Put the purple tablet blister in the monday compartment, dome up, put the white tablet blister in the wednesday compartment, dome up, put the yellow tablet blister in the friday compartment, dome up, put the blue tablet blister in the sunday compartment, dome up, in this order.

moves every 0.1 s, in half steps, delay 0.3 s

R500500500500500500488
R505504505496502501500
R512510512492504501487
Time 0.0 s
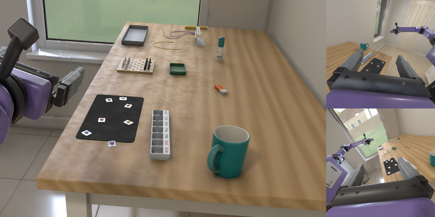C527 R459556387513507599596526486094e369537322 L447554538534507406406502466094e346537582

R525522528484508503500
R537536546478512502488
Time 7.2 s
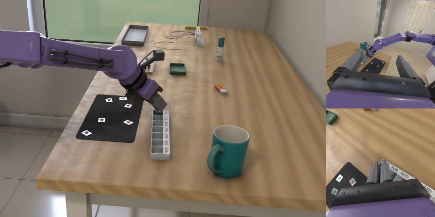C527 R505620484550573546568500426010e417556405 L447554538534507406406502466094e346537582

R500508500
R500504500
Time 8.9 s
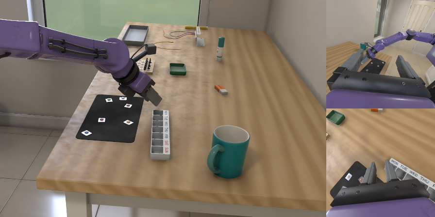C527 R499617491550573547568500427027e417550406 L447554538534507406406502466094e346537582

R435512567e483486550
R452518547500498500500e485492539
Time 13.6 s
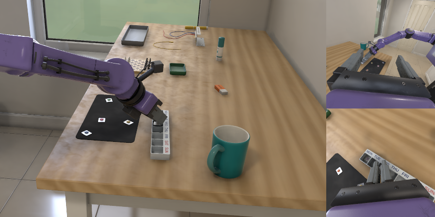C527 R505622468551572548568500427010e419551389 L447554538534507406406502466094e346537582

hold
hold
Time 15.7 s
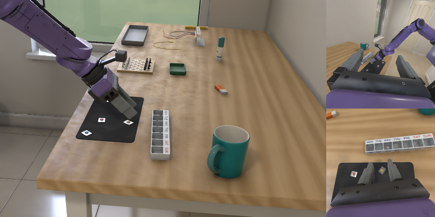C527 R486620472566574507510500401039e411529413 L447554538534507406406502466094e346537582

R500520500500500500481
R500526500
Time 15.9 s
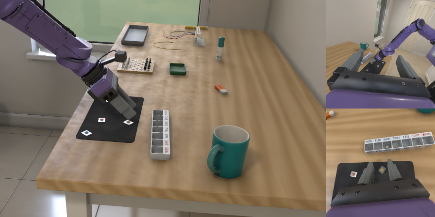C527 R486620472566575506509500400039e411529413 L447554538534507406406502466094e346537582

R500524500500500500497
R500518500
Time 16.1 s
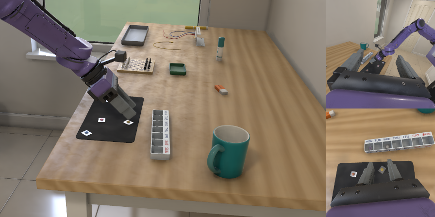C527 R486620472566575506509500400029e411530413 L447554538534507406406502466094e346537582

R500514500
hold
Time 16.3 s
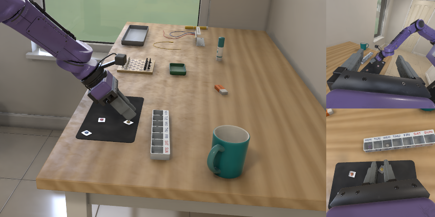C527 R486623472566575505509500400020e412531414 L447554538534507406406502466094e345537582

R500504500
hold
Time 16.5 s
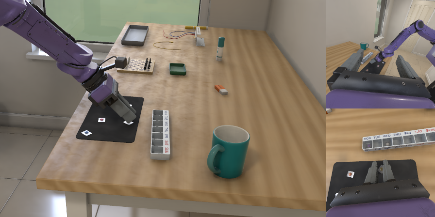C527 R486625472566575505509500400017e412532414 L447554538534507406406502466094e346537582

R498500500502500500491
hold
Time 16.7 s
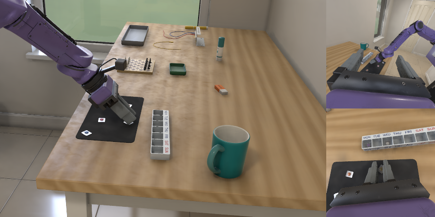C527 R486625472566575505509500400017e412533414 L447554538534507406406502466094e346537582

hold
R504504499
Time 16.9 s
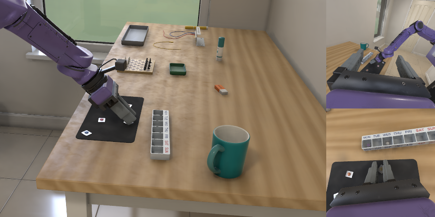C527 R486626472566575506509500400017e412533414 L447554538534507406406502466094e346537582

R502500498498500500497
hold
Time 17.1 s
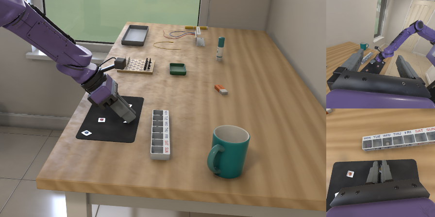C527 R485625472566574506509500400011e412533414 L447553538534507406406502466094e346537582

hold
R500500500
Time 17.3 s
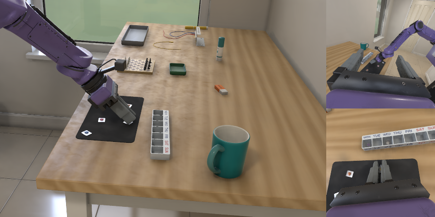C527 R486626473566575506509501400010e412533414 L447554538534507406406502466094e346537582

hold
hold
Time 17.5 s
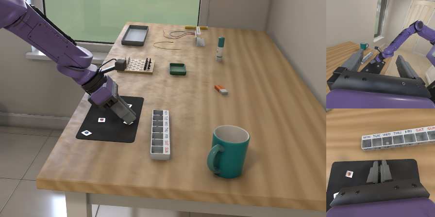C527 R486626472566575506509500400010e412533414 L447554538534507406406502466094e346537582

R500490500502498500500
R503482495502494500500
R511468480502482500500
R520464462500468498500
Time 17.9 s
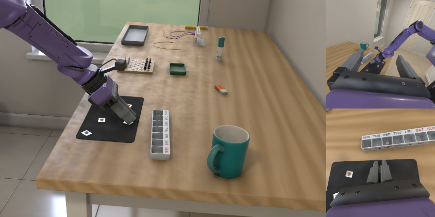C527 R486626472566575506509500400010e412533414 L447554538534507406406502466094e346537582

R534466443500458498500
R545476431500454498500e510480411
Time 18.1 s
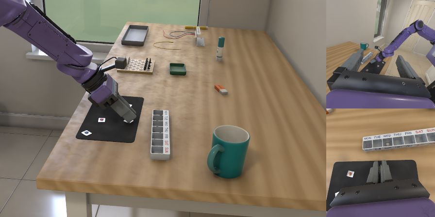C527 R486624472566575507511500401010e412532413 L447554538534507406406502466094e346537582

R554488425502452500500e511496413
R554498429502450500500e511514417
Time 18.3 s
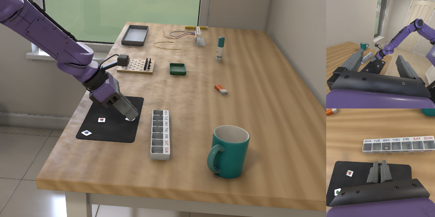C527 R488620469566574514521500402010e413529409 L447554538534507406406502466094e346537582

R555504443502454500500e515544416
R552508460502458498500
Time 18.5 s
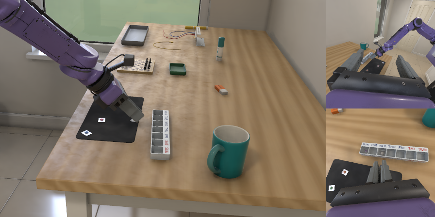C527 R492618463563574523534500406010e414527401 L447553538534507406406502466094e346537582

R544508474500462498500
R535508481500466498500
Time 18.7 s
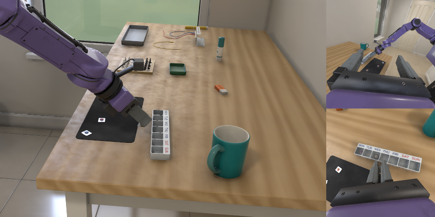C527 R497618457559574532548500412010e415528394 L447554538534507406406502466094e346537582

R522506488500476498500
hold
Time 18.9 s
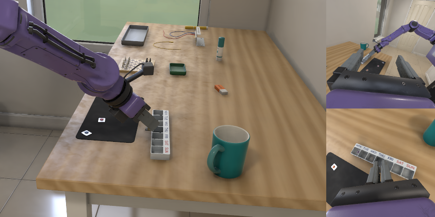C527 R502619454555574540558500419010e417533387 L447554538534507406406502466094e346537582

hold
R500500502500498500500
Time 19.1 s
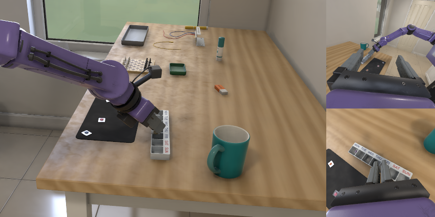C527 R505620452551574544566500424010e418541380 L447554538534507406406502466094e345537582

hold
R500500500
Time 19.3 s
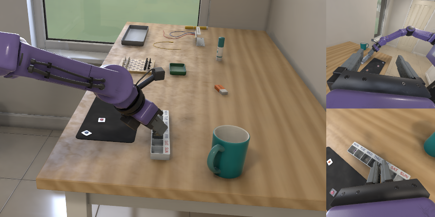C527 R505620452550573546568500427010e418546378 L447554538534507406406502466094e346537582

hold
R498502500
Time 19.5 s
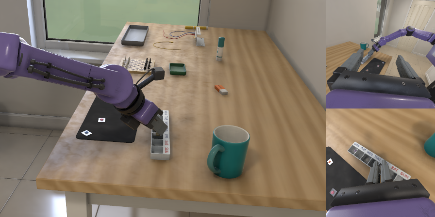C527 R505620452550573546568500427010e418546378 L447554538534507406406502466094e346537582

R500508500
R500514500
R500512500
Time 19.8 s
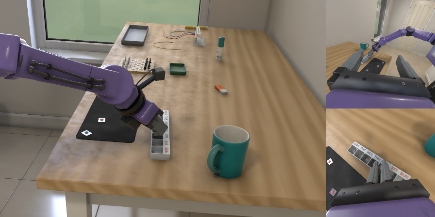C527 R506620452550573547568500427010e418546378 L447554538534507406406502466094e346537582

R500508500
hold
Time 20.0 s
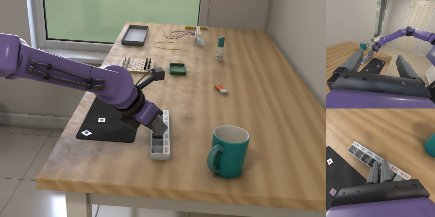C527 R505621452550573546568500427010e418546378 L447554538534507406406502466094e346537582

R500500500500500500504
hold
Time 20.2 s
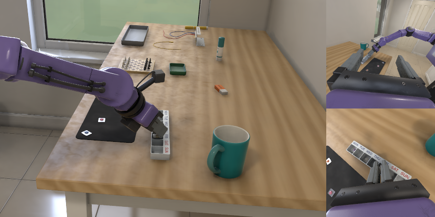C527 R506622452550573546568500427010e418547378 L447554538534507406406502466094e346537582

hold
hold
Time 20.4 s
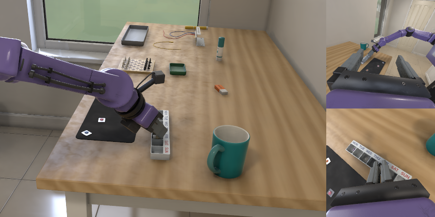C527 R506622452550573546568500427010e418548378 L447554538534507406406502466094e346537582

hold
hold
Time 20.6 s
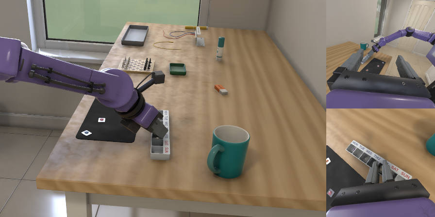C527 R505622452550573546568500427014e418548378 L447554538534507406406502466094e346537582

R492490501
R482480503500500500507
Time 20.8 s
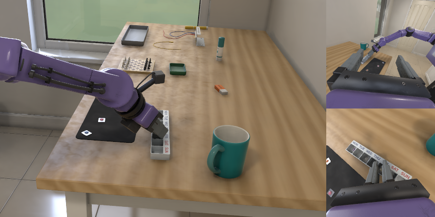C527 R506622452550573547568500427014e418548378 L447554538534507406406502466094e346537582

R452468506
R423468512498498502506
